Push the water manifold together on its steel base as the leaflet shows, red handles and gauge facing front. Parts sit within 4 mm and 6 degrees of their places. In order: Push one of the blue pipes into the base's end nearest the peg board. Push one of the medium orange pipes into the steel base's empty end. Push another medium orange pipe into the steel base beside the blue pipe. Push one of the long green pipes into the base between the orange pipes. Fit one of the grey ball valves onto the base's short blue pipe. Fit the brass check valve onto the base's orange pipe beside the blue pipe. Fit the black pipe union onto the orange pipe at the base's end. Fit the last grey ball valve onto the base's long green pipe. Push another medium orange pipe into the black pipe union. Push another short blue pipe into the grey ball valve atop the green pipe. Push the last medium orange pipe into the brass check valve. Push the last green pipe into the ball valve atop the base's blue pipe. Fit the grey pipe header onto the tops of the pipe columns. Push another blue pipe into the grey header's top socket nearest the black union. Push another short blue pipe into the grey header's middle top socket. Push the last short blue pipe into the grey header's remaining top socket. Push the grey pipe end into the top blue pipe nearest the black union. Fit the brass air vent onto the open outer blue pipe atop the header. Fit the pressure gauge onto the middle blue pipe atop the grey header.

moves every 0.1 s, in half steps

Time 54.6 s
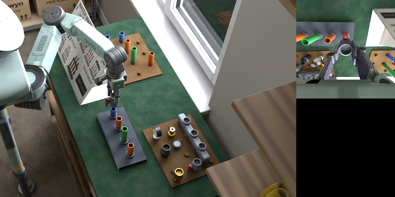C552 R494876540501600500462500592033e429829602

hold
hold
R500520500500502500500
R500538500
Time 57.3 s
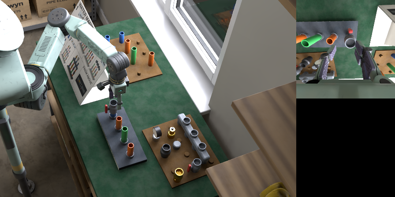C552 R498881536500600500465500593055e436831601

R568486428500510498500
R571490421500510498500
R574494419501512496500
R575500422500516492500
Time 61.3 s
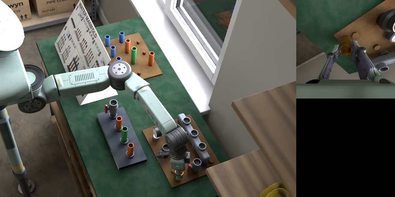C552 R565902465517599498514500599033e499841539

R498452502
R487446512500498500500
R474456525500496500500
R456460544500492500500
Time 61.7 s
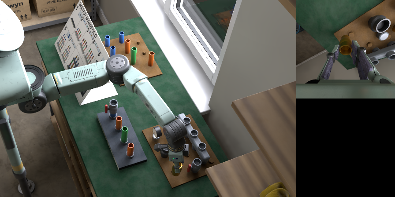C552 R561892469518598498511500599033e498835542

R441460557500486502500
R433460566500482502500
R431464567501480504500
R433468566502472502500
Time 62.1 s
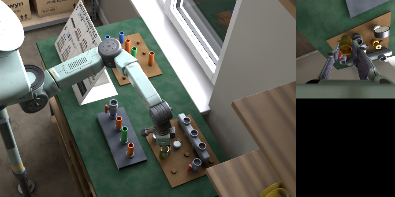C552 R547884483517599501497500600033e489829558

R439470559500464502500e460480555
R449474551500456500500
R453478548500450500500
R448476557502452498500
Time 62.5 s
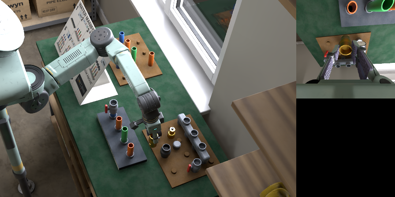C552 R535879495517598506465500594033e481824568

R439470567503454496500
R434468574503454495500
R434472572503456496500
R427478569502460498500
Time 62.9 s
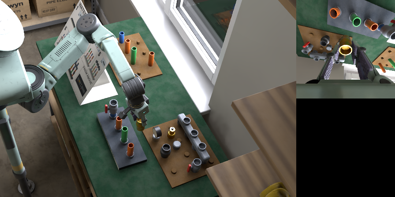C552 R521872510518597514436501577033e467817579

R420482559500468502500
R417486554497474505500
R423490545496478507500
R442498533497484505500
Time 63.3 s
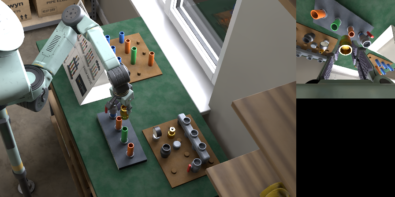C552 R504870521512598515423500564033e452815589

R461502523497490504500
R482502510
R493500503
hold
hold
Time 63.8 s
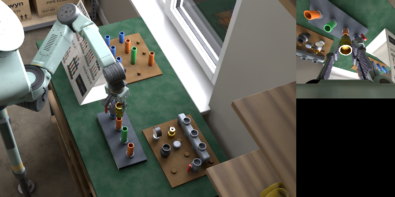C552 R501871523511598514421500561033e447816592

R500518500
R500538500
R500540500
R500530500
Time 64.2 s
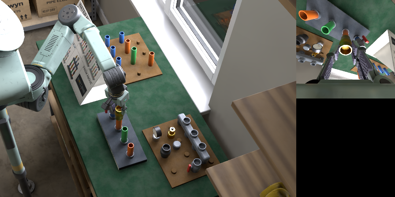C552 R501877523511598514421500561033e448818592

R500522500
R498522500
R500522498
R500520500
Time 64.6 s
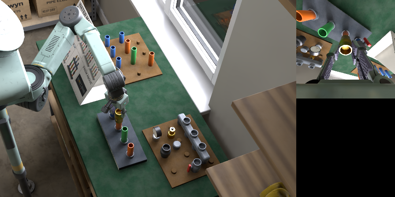C552 R501882523511598514421500562033e448820593

R500512500
hold
hold
R500504500500500502513
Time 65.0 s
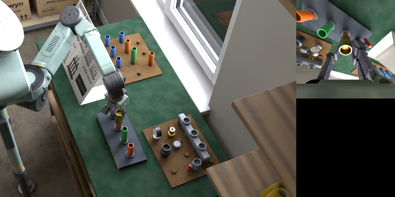C552 R501883523511598514421500561033e449820593

R500500500
hold
hold
hold
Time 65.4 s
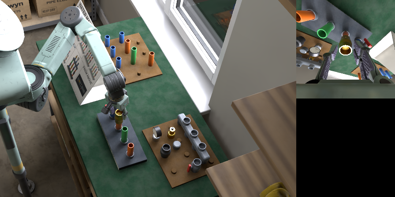C552 R501883523510598514421499562047e449820593

hold
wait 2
R500476500
R502456498500500500508
R521458488498502500500
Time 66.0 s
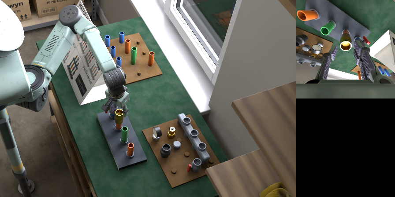C552 R501877523511598514421500562050e448818592

R544470474498504502500
R567480461497508504500
R581488451497510504500
R589494447497512504500
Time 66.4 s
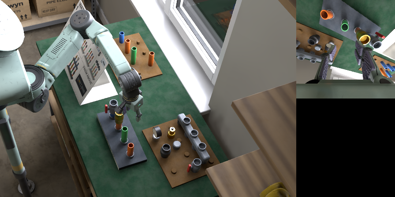C552 R516873514508599511425499566055e460817585

R589500447497516504500
R588514451495524503500
R581526455493532505500
R555524471493534507500
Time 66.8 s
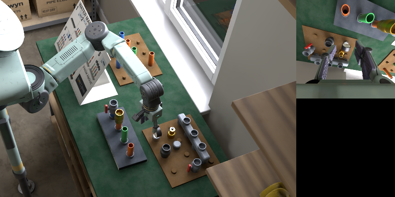C552 R534876504505600506439498579055e476821573

R534516483493530505500
R532514484495528505500
R543520480495524505500
R559530471495520503500
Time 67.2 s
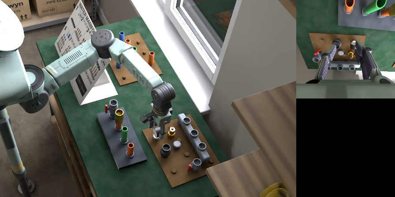C552 R542880500501600501456499590055e482827568

R566536469498516502500
R555532472498510502500
R537526481498504500500
R518514491500502498500
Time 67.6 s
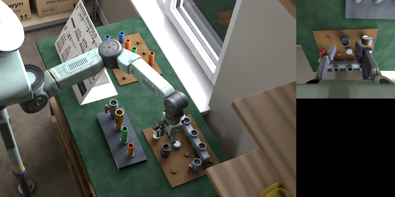C552 R553886494499600500462500593055e489832559

hold
hold
hold
hold
hold
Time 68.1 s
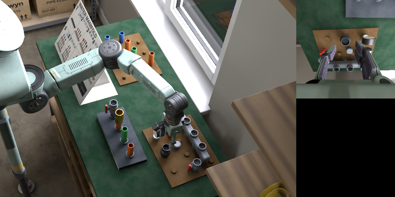C552 R553886494500600500462500593055e490832559

Re496482499
hold
hold
hold
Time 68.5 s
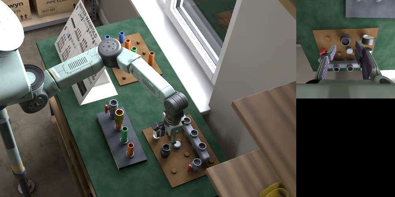C552 R553886494500600500462500593054e489830559

R502524500
R500546500
R500558500
R500556500
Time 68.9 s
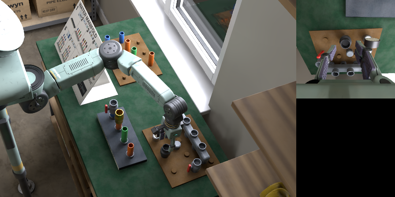C552 R553894495500600500462500593055e490834559

R500552500
R500540500498500500500
R500522500
hold
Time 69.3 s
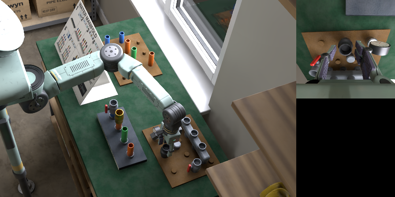C552 R553903495500600500462500593055e490838560

R500500500
R500500500500500500460
R500500500500500500460
R500500500500500500460
R500500500500500500460
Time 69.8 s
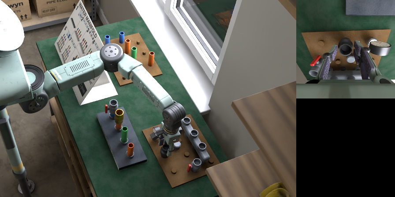C552 R553903495500600500462500593043e490838560

R500500500500500500460
R500500500500500500465
hold
hold
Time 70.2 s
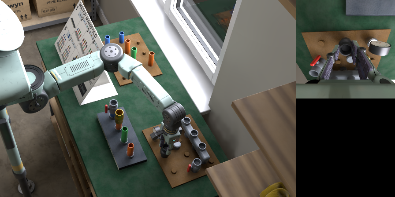C552 R553903495500600500462500593033e490838560

hold
hold
R500474500
R498448500
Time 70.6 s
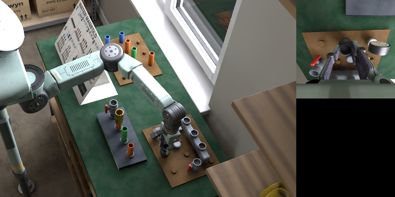C552 R553901494500600500462500593033e490837560

R482438498
R464442497e483458513
R448448493e478460520
R438454491
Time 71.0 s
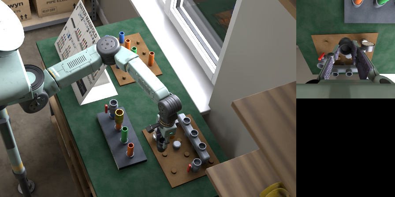C552 R546888494501600500462501593033e487829563

R442464494
R446468495
R438464491
R424456491
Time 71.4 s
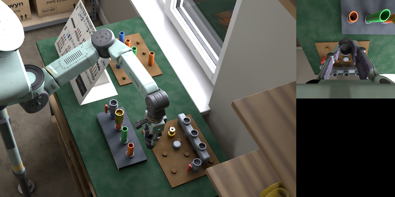C552 R533881492501600500462501593033e482824567

R420454492
R424458493
R438470493
R456482495
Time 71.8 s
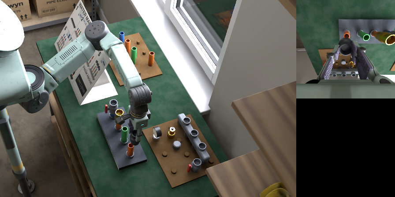C552 R517872491501600500462501593033e476818571

R480494496
hold
R500500500
hold
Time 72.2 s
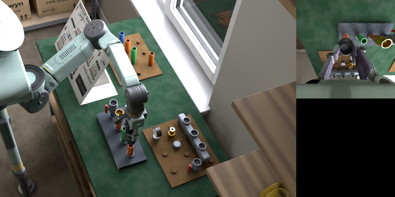C552 R514871490500600500462500593033e475817572

hold
hold
R500520498
R500538498
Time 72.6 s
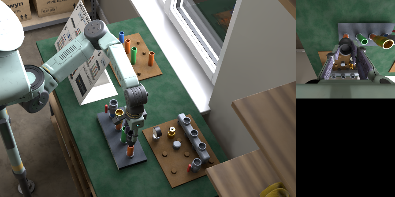C552 R514874490500600500462500593033e476818572

R500540500
R500530500
R500526500
R500524500
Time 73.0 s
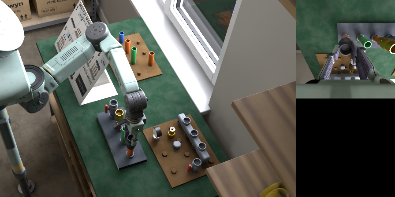C552 R515881490500600500462500593033e477821572

R500524500
R500522500
R500512500
hold
hold
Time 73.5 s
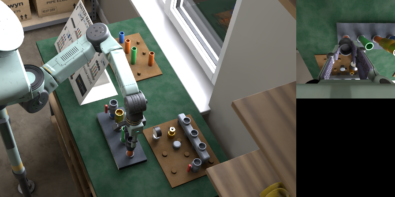C552 R514883490500600500462500593033e477823573

R500504500500500500514
R500500500
hold
hold
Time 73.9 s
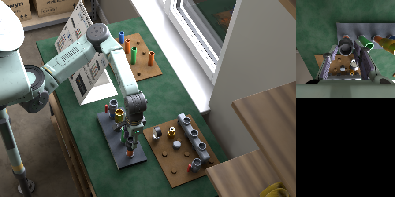C552 R514883490500600500462500593047e477823573

hold
hold
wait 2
R502476500
R506454499500500500508
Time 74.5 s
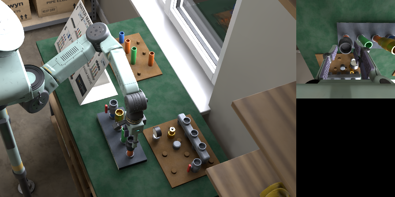C552 R515880490500600500462500593047e477822572

R529456498
R558476496502502498500
R586492491502504498500
R600498488500504498500
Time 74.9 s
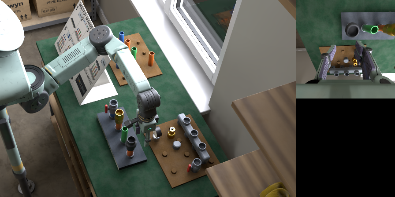C552 R529875489501600501464500593055e481820567

R609502488501506496500
R609510486502506492500
R608520483502508490500
R602530480503512486500
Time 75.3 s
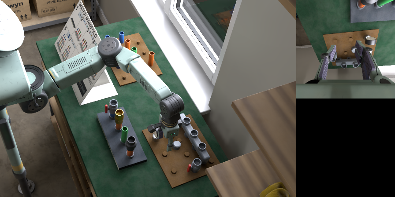C552 R552878485505600501469500595055e490824555

R581528484503514484500
R560522486503514484500
R562520486503514486500
R573526484502510490500
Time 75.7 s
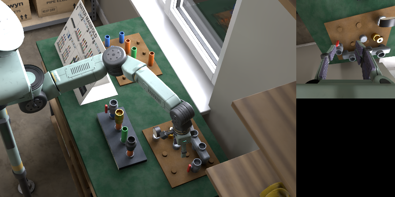C552 R567883482514599503479500598055e495828546

R583532482502506492500
R586534481501506494500
R570530486
R545524489501502496500
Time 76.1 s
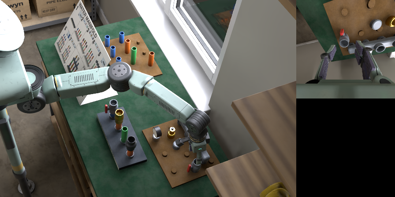C552 R583889478515599503482500598055e500834531

R524514495
hold
hold
hold
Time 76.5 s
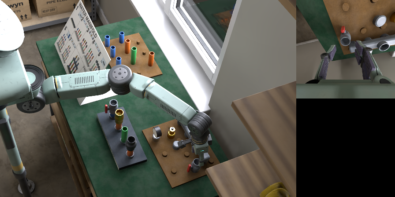C552 R585891478517599503483500599055e501835528

R500526500
R500550500
R500558500
R500546500500502498500
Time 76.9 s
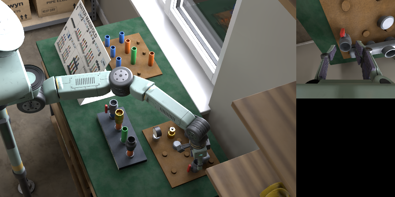C552 R585900478517598503483500599055e501839529

R500526498
R500510500500500500500
hold
R500500500500500500460
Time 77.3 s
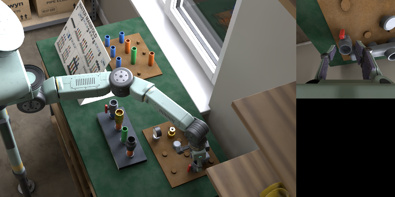C552 R585902478518598503483500599055e501841530

R500500498500500500460
R500500500500500500460
R498500500500500500460
R500498500500500500460
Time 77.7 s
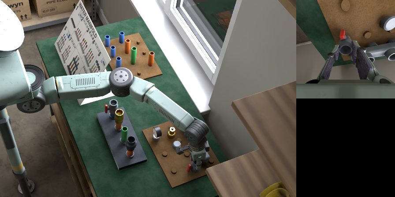C552 R585902478518598503483500599033e501841530

R500498500500500500466
hold
R500500500
hold
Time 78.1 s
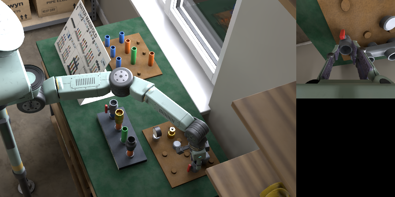C552 R585902478518598503483500599033e501840530

hold
hold
R500474500
R498450502
R482444509
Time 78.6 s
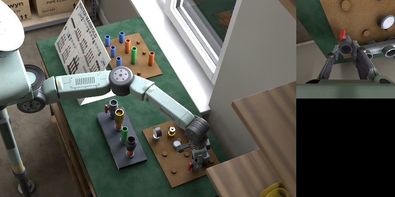C552 R585897478518598503483500599033e501838530

R466456517
R443460529
R423460539
R413462543500502502500
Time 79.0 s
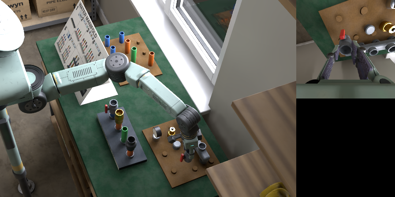C552 R573888484519598503483500599033e496831544

R411462545
R411464545
R412464543500502502500
R412464543
